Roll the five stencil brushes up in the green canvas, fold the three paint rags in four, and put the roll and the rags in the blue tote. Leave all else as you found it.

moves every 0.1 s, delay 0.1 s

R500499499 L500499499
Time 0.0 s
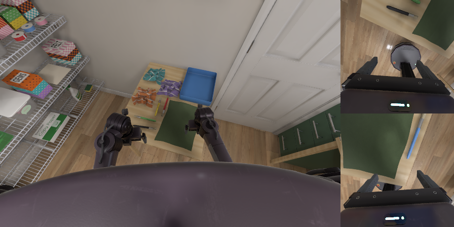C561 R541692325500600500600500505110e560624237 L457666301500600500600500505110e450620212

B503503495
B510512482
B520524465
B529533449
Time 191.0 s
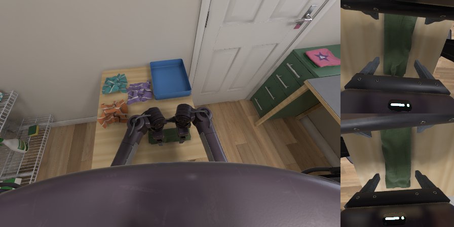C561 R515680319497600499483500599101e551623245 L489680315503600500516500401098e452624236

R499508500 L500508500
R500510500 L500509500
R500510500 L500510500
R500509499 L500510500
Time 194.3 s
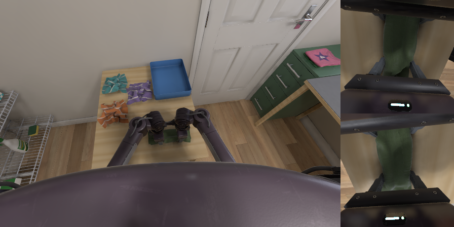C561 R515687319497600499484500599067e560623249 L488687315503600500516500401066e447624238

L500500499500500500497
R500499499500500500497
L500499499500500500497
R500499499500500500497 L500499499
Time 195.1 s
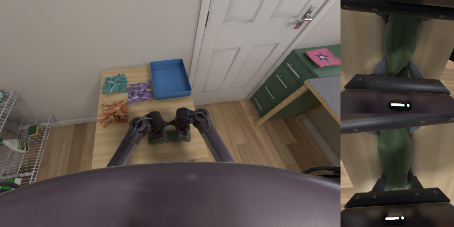C561 R515687319497600499484500599056e560623250 L489687315503600501516500401055e446624238

L500500499500500500497
R500499499500500500497
R500500499 L500499499500500500497
R500500499500500500497
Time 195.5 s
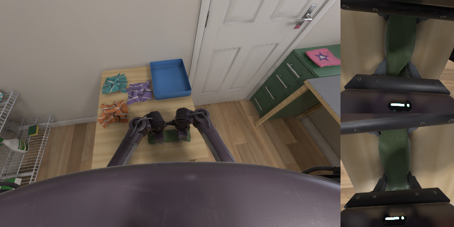C561 R515687319497600500484500599050e560623249 L489687315503600501516500401049e447624238

L500499500500500500497
R500499499500500500497
L500500499500500500497
R500499499500500500497
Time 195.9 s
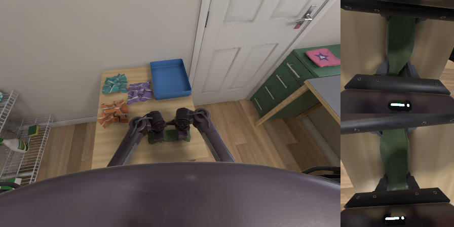C561 R515687319497600499484500599044e560623249 L489687315503600500516500401043e447624238

L500499499500500500497
R500500499500500500497
L500499499500500500497
hold
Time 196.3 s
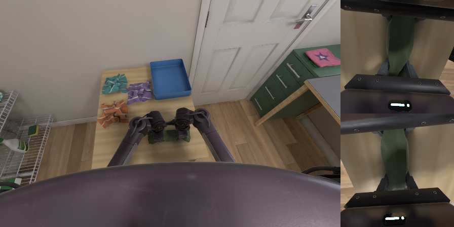C561 R515687319497600499484500599042e560623249 L489687315503600500516500401038e447624238

R500500499500500500497
hold
R500500499500500500496
R500500499500500500508 L500500500501500500497
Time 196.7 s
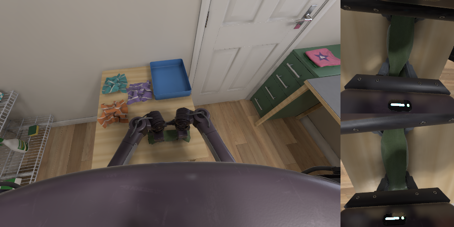C561 R515687319497600499484500599037e560623249 L489687315503600500516500401038e447624238

R500499500500500500497
L499500499500500500497
hold
R500499499500500500496 L500500499500500500497
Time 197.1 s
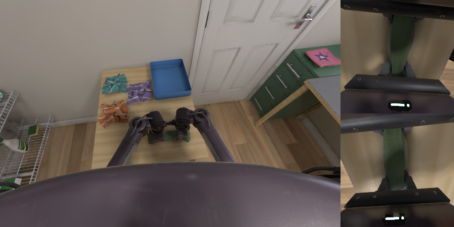C561 R515687319497600499484500599037e560623250 L488687315503600501516500401033e447624238

R500499499501500500508
L500499499500500500497
R500500499500500500497
hold
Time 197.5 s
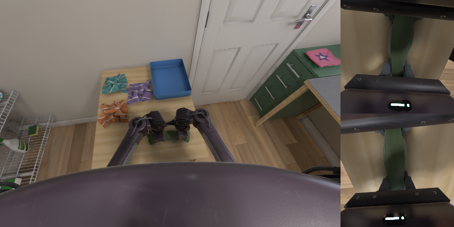C561 R515687319497600500484500599036e560623250 L488687315503600500516500401029e447624238

hold
hold
R500499499500500500497
hold
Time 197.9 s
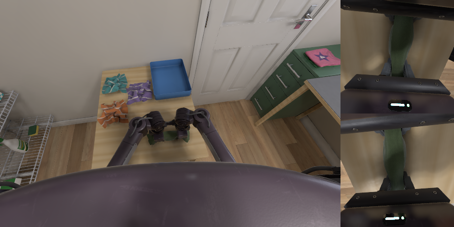C561 R515687319497600499484500599029e560623250 L488687315503600500516500401029e447624238

hold
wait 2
R500498499 L500498500
R500497499 L500497500
R500495499 L500495499
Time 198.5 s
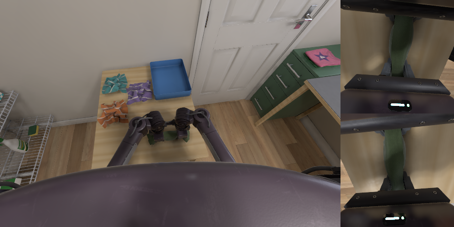C561 R515686319497600499484500599029e560623249 L488686315503600500516500401029e447624238

R500494499 L500493499
R500492499 L500492499
R500491500 L500492500
R500492500 L500492500
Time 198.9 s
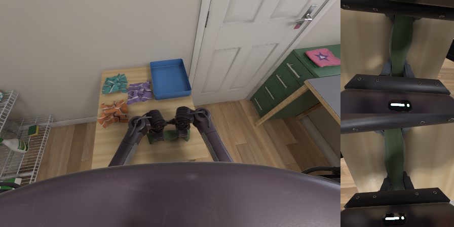C561 R515683319497600500484500599029e556623248 L488683315503600501516500401029e449624237

R500493499 L500493499
R500495499 L500494499
R500496499 L500496500
L500498500
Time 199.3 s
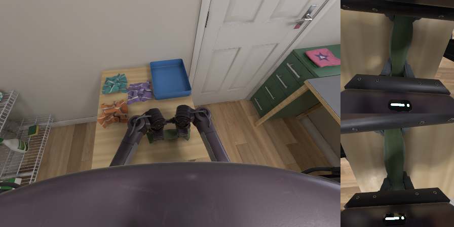C561 R515681319497600499484500599029e554623247 L489681315503600500516500401029e450624237

hold
hold
hold
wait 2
Re501500497
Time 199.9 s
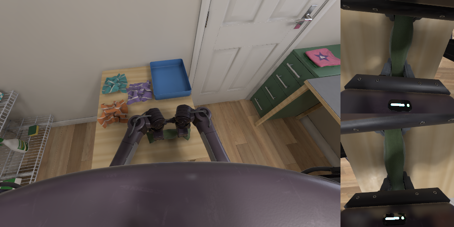C561 R515681319497600499484500599029e554623247 L489681315503600500516500401029e451624237

Re502501493
Re503501491 L500499499
hold
Re503500493
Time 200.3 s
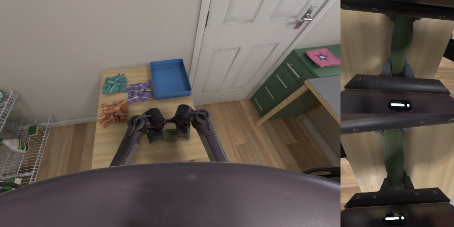C561 R515681319497600499484500599029e554623243 L488681315503600500516500401029e451624237

hold
Re504500493
hold
Re503500495
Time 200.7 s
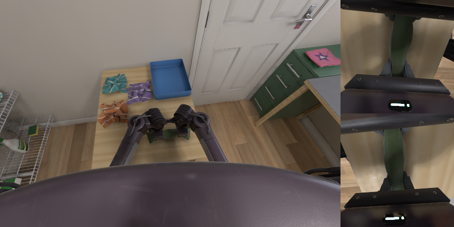C561 R515681319497600499484500599029e556624240 L489681315503600500516500401029e451624237

R500497499 L500497500501499500500
R500494500501499500500 L500494500
R500489502502499500500 L499490501501500500500
R500485502502500501500 L499485503502500500500
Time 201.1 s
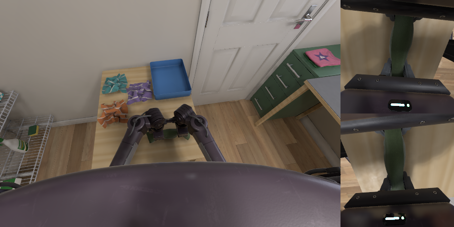C561 R515680319497600500483499599029e557624239 L488680315503600501516501401029e451624236

R499481503503500501500 L499480504503500500500
R499478504503500500500 L499478504503500501500
R499478505503500500500 L499478505504500501500
R499478506503500501500 L499478506504500501500
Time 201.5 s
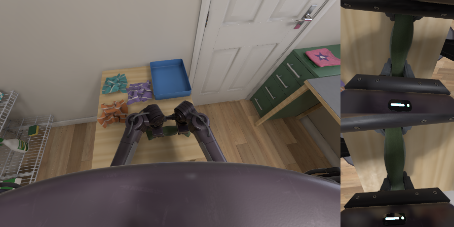C561 R515670322496600505484494598029e555624239 L488670318502600507516506401029e454623235

R499480506503500501500 L499480506503500500500
R499482507504500500500 L499482508503499500500
R499482509504500500500 L499482509504499501500
R498481511504500500500 L498481512504500501500
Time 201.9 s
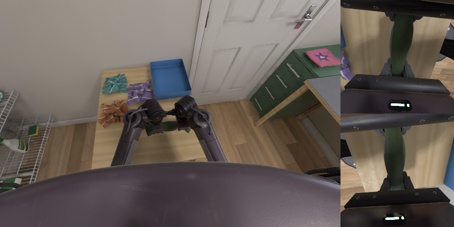C561 R514663325495599510484490598029e554624240 L488663321502599511517510402029e456623236

R497482512504500501500 L497482513504500501500
R498484512503499501500 L498483513504500500500
R498487510503499500500 L499487510503500500500
R499491507502500500500 L499491507
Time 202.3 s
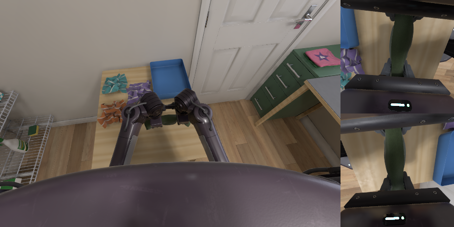C561 R513656330494599515484484597029e553623244 L487656327501599516516516403029e457623240

R499494504 L499494504501500500500
hold
hold
hold
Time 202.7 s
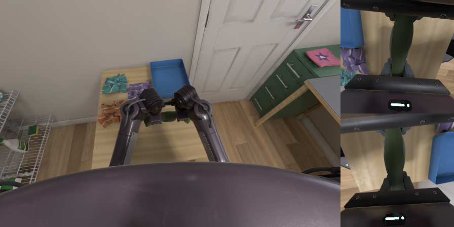C561 R513654332494599516484483597029e552623245 L486654328501598517516517403029e458623241

hold
hold
L500500498
hold
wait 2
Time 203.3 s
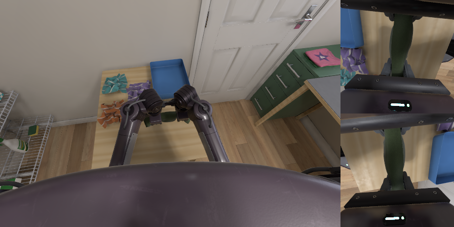C561 R513654332494599516484483597029e552623245 L486654328501598517516517403029e458623240

R500499499501500500500
hold
B501501499
B502501498
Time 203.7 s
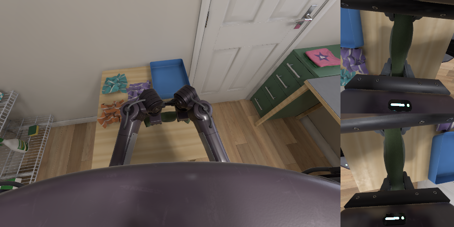C561 R513654332494598517484482597029e553623245 L486654328501598517516517403029e457623240

B503502497
B504503496
B506504494
B507505493
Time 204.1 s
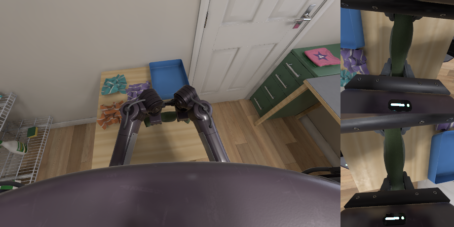C561 R513654332494598517484482597029e553623245 L486654328501598517516517403029e457623241

B507505492
B507506492
B508506492
B508506492
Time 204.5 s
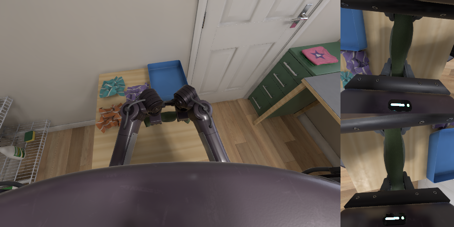C561 R513654332494598517484482597029e553623245 L486654328501598517516517403029e457623240

B508506492
B508506491
B508505492
B507505493
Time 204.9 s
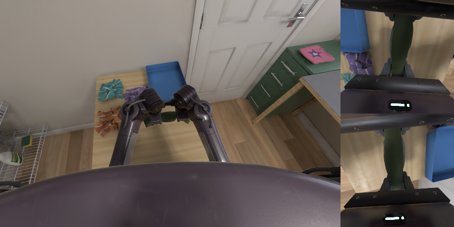C561 R513654332494598517484482597029e553623245 L486654328501598517516517403029e458623240

L501499499 B506505493
B506504494
R500499498 B505503495
B503502497
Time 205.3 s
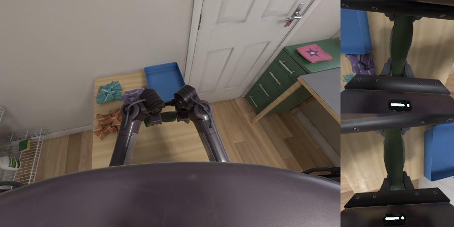C561 R513654332494598517484482597029e553623244 L486654328501599517516517403029e458623240

B502501498
hold
B501501499
B502502497
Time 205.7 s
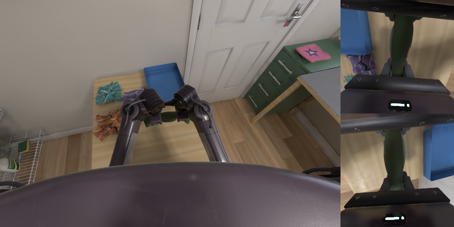C561 R513654332494598517484482597029e553623245 L486654328501598517516517403029e457623240

B504503495
B506504494
B507505493
B508506492
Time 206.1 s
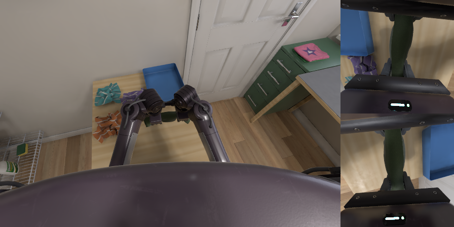C561 R513654332494598517484482597029e553623245 L486654328501598517516517403029e457623241

B508506492
B507505493
B506504494
B504503495
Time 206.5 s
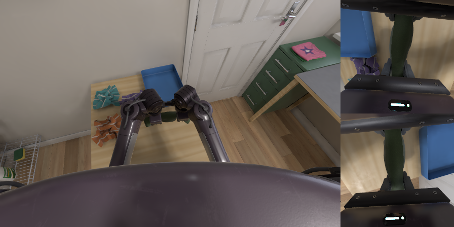C561 R513654332494598517484482597029e553623244 L486654328501598517516517403029e458623240

B503502497
hold
hold
hold
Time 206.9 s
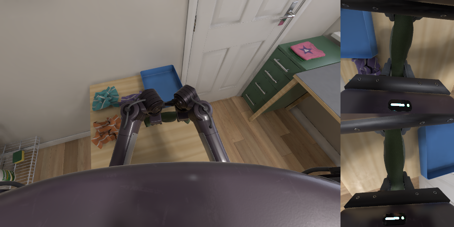C561 R513654332494598517484482597029e553623244 L486654328501598517516517403029e458623240

hold
hold
R500503499e499504502 L500503499e500504502
R500511499e499511501 L500511499e500511502
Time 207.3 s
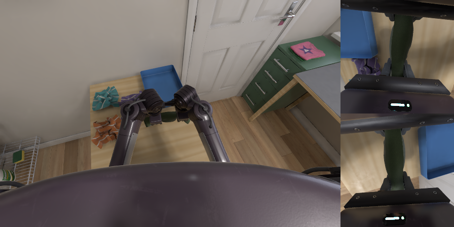C561 R513654332494598517484482597029e553623245 L486654328501598517516517403029e457622241

R500519499e500518501 L500518499e500518502
R500522499e501521501 L500522500e499521502
R500522499e500521501 L500523499e498521502
R500519499e499520501 L500519499e500520501
